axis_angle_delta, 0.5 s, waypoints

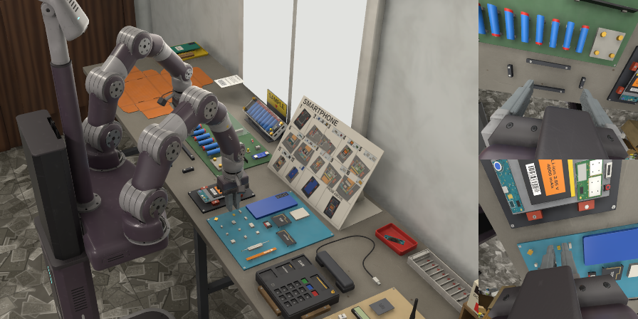R 408 -42 36, 0 0 -100, 100 1 0, 15. L 407 349 134, 0 0 -100, 0 -100 0, 94. Base. Camera -323 -1472 1354, 38 72 -58, 89 -46 0

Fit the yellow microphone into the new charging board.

right position: 0.0 -0.9 -2.5; rotation: -0.68 -0.73 -0.08 0.1
left position: 0.0 0.0 0.0; rotation: 0.99 0.14 0.00 0.1
base: 0.0 0.0 0.0
